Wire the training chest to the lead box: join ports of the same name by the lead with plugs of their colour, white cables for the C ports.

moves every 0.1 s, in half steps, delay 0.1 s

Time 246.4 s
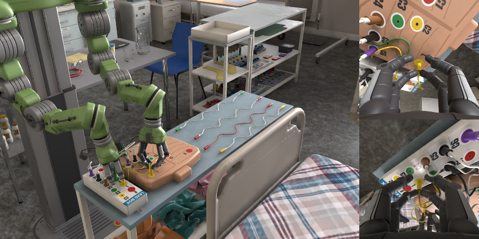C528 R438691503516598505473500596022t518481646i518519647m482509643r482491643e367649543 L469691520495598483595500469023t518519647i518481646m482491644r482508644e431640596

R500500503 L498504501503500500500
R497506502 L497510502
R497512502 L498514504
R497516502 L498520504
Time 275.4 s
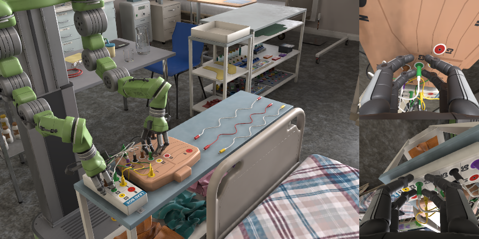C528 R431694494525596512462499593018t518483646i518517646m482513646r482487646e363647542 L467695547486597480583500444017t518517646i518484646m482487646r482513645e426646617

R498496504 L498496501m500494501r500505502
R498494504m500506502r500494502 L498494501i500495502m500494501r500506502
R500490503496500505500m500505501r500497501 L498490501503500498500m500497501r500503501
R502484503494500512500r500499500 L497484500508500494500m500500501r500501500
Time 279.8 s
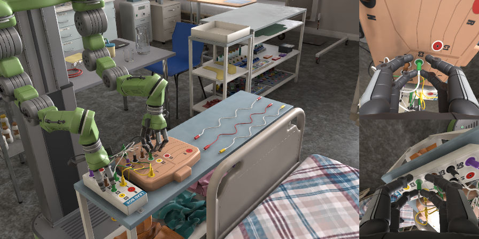C528 R431691495516599506463500593023t518481646i518520646m482508643r482491643e366644543 L467691546490598485583500444024t518520646i518480646m482491645r482509645e425643615

R498506504 L498508504
R497510502 L498512504
R497516502 L498518504
R497520502 L498522504
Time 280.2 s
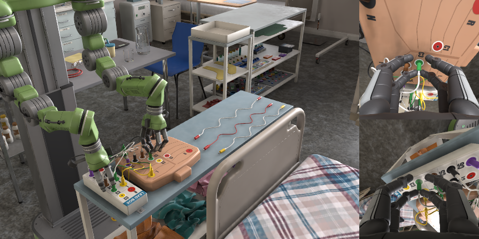C528 R431691495517598506462501593023t518481646i518520646m482509643r482491643e366644543 L467692546491598485583499444024t518520646i518480646m482491644r482509644e425644615

R497526502r500513494 L498524504r500485493
R495528504 L498524504
R494528502m500487494 L498524504m500514494
R496528501 L498524504m500513494
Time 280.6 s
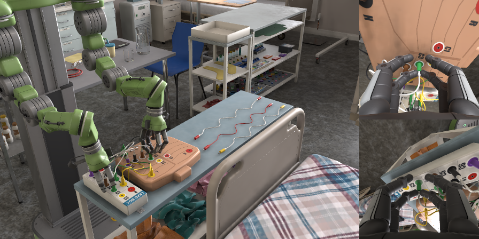C528 R431692495518598506462501593023t518481646i518520646m482508642r482491642e365645543 L467693546491598484583498444024t518520646i518480646m482492643r482510644e425644615

R496528501
Lm500514494
hold
hold
R498506504m500508504r500493504 L498508504i500501500m500494503r500506503
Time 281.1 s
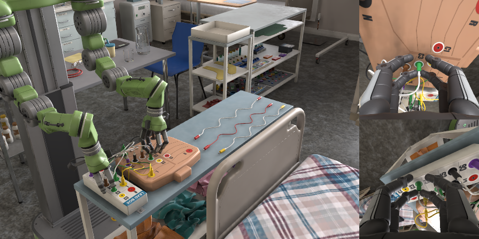C528 R431693495518598506462501593023t518481646i518520646m482508642r482491642e365645543 L467693546491598484583498444024t518520646i518480646m482491643r482509643e426645615

R500494503t500506498i500492498m500500502r500501501 L498496501t500494498i500509497m500501501r500498501
R500492503r500501501 L498494501
Ri500493498m500497499r500503499
Rt500504500i500495499m500495499r500504499 Lt500501501i500497502m500494502r500507502
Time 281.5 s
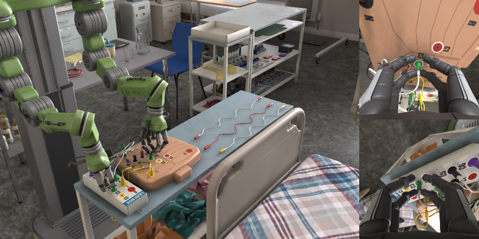C528 R431693495516598507463500593010t518486645i518513644m482510645r482489644e366644543 L468692546490598486583500444010t518514645i518488644m482489645r482510645e425644615

R495492504t500497502i500504502m500507502r500493502 L498494504t500502502m500493502r500509502
R492478499m500509503r500492503 L503474510m500493502r500509502
R486460495r500492502 L509452518m500497501r500503501
R472446493502502499500m500503501r500498501 L518436537498498501500m500500501
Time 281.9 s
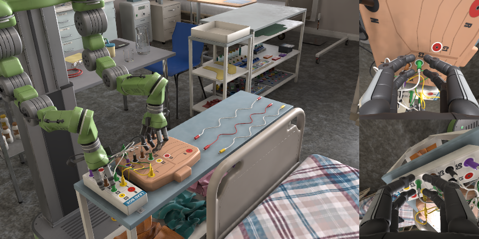C528 R430689494516598506462500593015t518484646i518515646m482516647r482483647e365644543 L468688548491599486583500444016t518516647i518484646m482483647r482518647e426643615

R458438492m500499500r500501500 L526432558497494502500m500501500r500498500
R440444490502500496500 L533448576494488505500
R424456490504498492500 L536466591492484506500
R416468491506500491500 L538476596491484504500
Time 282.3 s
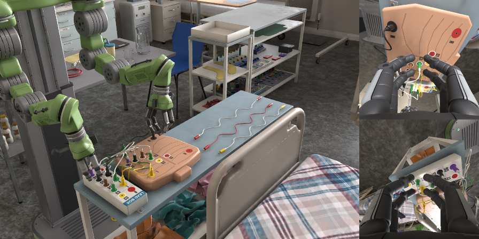C528 R418676492520598508463500593017t518483647i518516646m482516647r482483647e358640544 L476676563489597480587500451017t518516647i518484646m482483647r482517647e426637624

R413476491504500489500 L540480598491484504500
R412482490504500489500 L538482596492482506500
R413482491506500491500 L539482594492482506500
R421484492504500492500 L534484585492484503500
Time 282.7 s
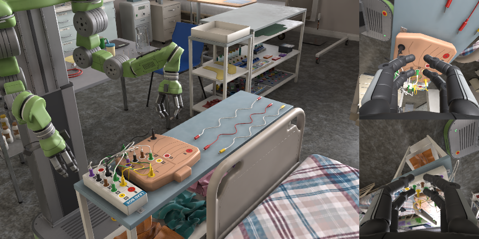C528 R401672490528595511463500593017t518483647i518516646m482516647r482483647e349639546 L483672582489595472592500461017t518516647i518484646m482483647r482516647e426636632

R437486493504498495500 L527488572494488502500
R463492498503498498500 L514492542497494502500
R487498500502500499500 L505496514
L500500500
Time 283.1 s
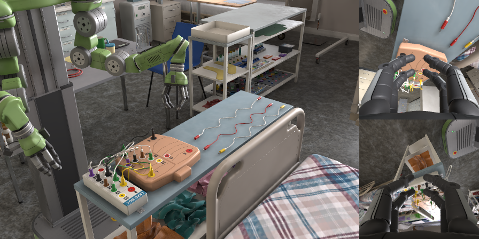C528 R390669489532594513463500593017t518483647i518516646m482516647r482483647e343637548 L489669594489594467595500468017t518516647i518484646m482483647r482516647e426634638

hold
hold
hold
B500502500
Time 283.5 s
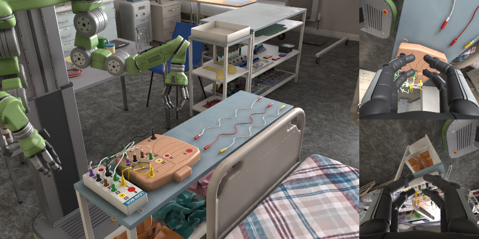C528 R390669489532594513463500593017t518483647i518516646m482516647r482483647e343637548 L489670594489594468595500468017t518516647i518484646m482483647r482516647e426634638

B501506500
B503512500
B504519500
B505526500
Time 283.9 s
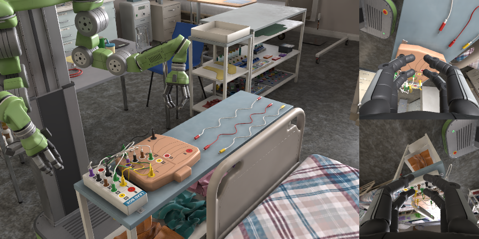C528 R393669491532594513463500593017t518483647i518516646m482516647r482483647e345637550 L491669595489594468595500468017t518516647i518484646m482483647r482516647e428634639

B506532500
B507537500
B508542500
B509547500
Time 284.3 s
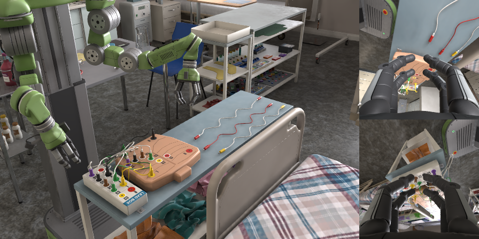C528 R407669502532594513463500593017t518483647i518516646m482516647r482483647e360637561 L506669606489594468595500468017t518516647i518484646m482483647r482516647e443634651

B510551500
B511555500
B512558500
B512561500
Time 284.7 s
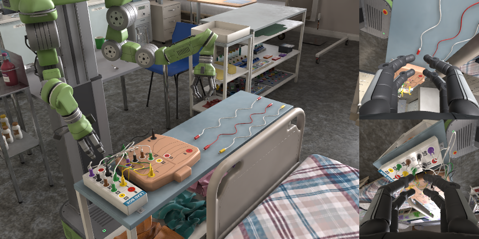C528 R427669516532594513463500593017t518483647i518516646m482516647r482483647e380637575 L526669620489594468595500468017t518516647i518484646m482483647r482516647e463634665

B513564500
B513565500
B513566500
B513566500
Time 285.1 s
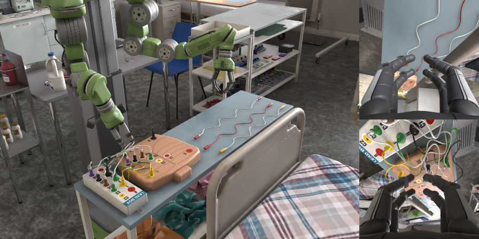C528 R451669533532594513463500593017t518483647i518516646m482516647r482483647e404637592 L549670638489594468595500468017t518516647i518484646m482483647r482516647e487634682

B513566499
B513564499
B512562500
B512560500
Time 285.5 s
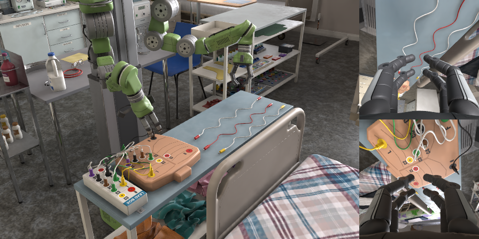C528 R475669550532594513463500593017t518483647i518516646m482516647r482483647e427637609 L573670655489594468595500468017t518516647i518484646m482483647r482516647e511634699

B511557500
B510553500
B510549500
B509545500
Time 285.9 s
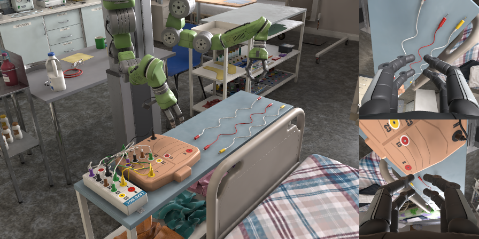C528 R495669565532594513463500593017t518483647i518516646m482516647r482483647e447637624 L593670669489594468595500468017t518516647i518484646m482483647r482516647e530634713

B508540500
B507534500
B506529500
B504523500
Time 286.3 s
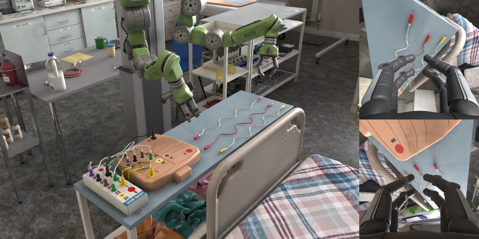C528 R508669574532594513463500593017t518483647i518516646m482516647r482483647e460637633 L606670678489594468595500468017t518516647i518484646m482483647r482516647e543634722

B503516500
B502509500
hold
hold
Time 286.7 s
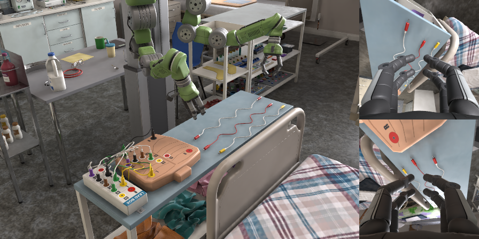C528 R512669577532594513463500593017t518483647i518516646m482516647r482483647e464637636 L610670681489594468595500468017t518516647i518484646m482483647r482516647e547634725

hold
hold
hold
hold
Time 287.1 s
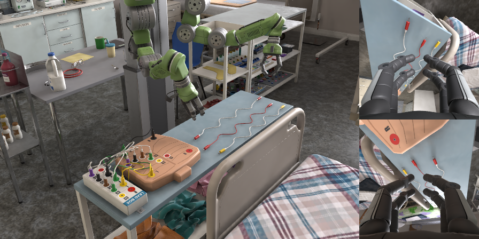C528 R511669576532594513463500593017t518483647i518516646m482516647r482483647e464637636 L609669681489594468595500468017t518516647i518484646m482483647r482516647e547634725

hold
hold
hold
R504510502489496516500t500497500i500503501m500504500r500497500
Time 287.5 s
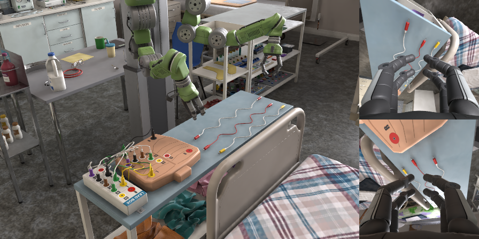C528 R511669577532594513463500593017t518483647i518516646m482516647r482483647e464637636 L610670681489594468595500468017t518516647i518484646m482483647r482516647e547634725

R512522503475490534500t500491500i500509501m500509500r500491500
R519530505468488547500t500490500i500510500m500510500r500490500
R523536507463486554500
R526538508460484556500
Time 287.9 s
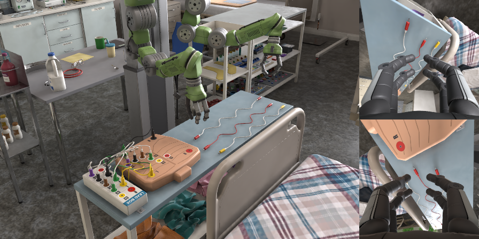C528 R514675576504600496456505590034t518474647i518525647m482525647r482475647e468637638 L610669681489594468595500468017t518516647i518484646m482483647r482516647e547634725

R524540509460486556500
R524542509460486556500
R524544509460484556500
R526546511460484556500
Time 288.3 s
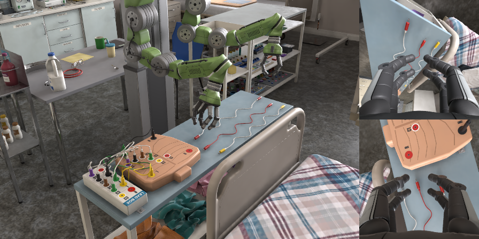C528 R518684577465587466442509581038t518473647i518527647m482527647r482473647e477640643 L610670681489594468595500468017t518516647i518484646m482483647r482516647e547634725

R526546511461484555500
R524546509464486552500
R520544510465488547500
R516534508472488536500
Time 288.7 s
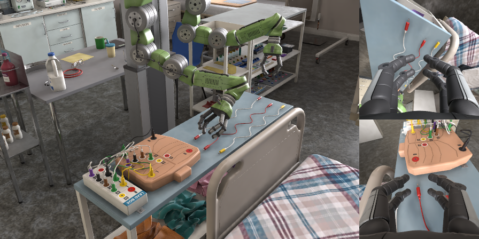C528 R524693578440553440431504572038t518473647i518527647m482527647r482473647e490644646 L610670681489594468595500468017t518516647i518484646m482483647r482516647e547634725

R509524506481490527500
R502514503491494514500
R498504501497498502500
hold
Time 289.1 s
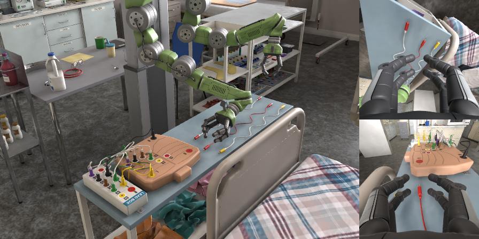C528 R526698579436534431427500568038t518473647i518527647m482527647r482473647e499645646 L610670681489594468595500468017t518516647i518484646m482483647r482516647e547634725

hold
hold
hold
R497500500
R496502498
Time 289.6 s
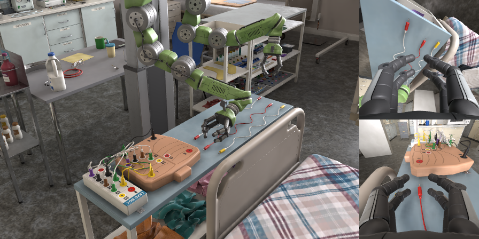C528 R526697579436534431427500568038t518473647i518527647m482527647r482473647e499645646 L610670681489594468595500468017t518516647i518484646m482483647r482516647e547634725

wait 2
R498498501
hold
R493504498500498500500t500506500i500495500m500494500r500506500
R486514491500494500500t500511500i500490500
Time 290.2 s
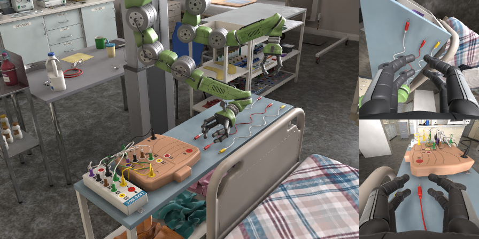C528 R526698579436534431427500568038t518473647i518527647m482527647r482473647e499646646 L610670681489594468595500468017t518516647i518484646m482483647r482516647e547634725

R482522486500492500500t500505500i500495500m500494500r500506500
R484524489500494500500t500505500i500495500m500494500r500506500
R489522496t500504499i500495499m500494498r500506498
R494520499t500515495i500480493m500480492r500520492
